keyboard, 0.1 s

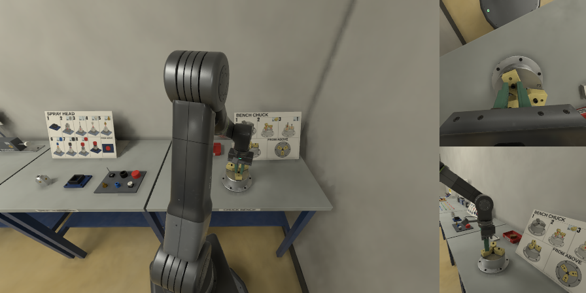R 96 569 523, 0 100 -1, -95 0 31, 16. Base. Camera 1543, 0 62 78, 100 0 0

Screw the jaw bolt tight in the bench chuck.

> q12
